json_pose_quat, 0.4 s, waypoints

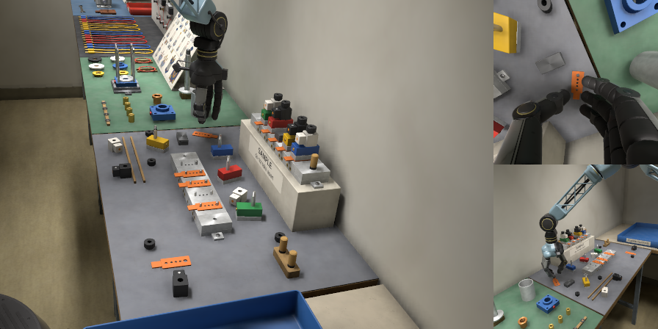R 824 -71 76, 0 0 -100, 79 61 0, 18, tips 0 -22 176, 30 19 178, 0 20 178, -30 19 178. Camera -73 -1199 681, 62 63 -47, 74 -66 9
{"arm": {"position": [0.824, -0.071, 0.076], "rotation": [0.001, -0.443, -0.896, 0.000], "gripper": 0.018, "thumb": [0.000, -0.022, 0.176], "index": [0.030, 0.019, 0.178], "middle": [0.000, 0.020, 0.178], "ring": [-0.030, 0.019, 0.178]}}

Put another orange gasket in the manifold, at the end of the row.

{"arm": {"position": [0.828, -0.064, 0.024], "rotation": [-0.003, -0.445, -0.895, -0.004], "gripper": 0.019, "middle": [0.000, 0.019, 0.178], "ring": [-0.030, 0.020, 0.178]}}
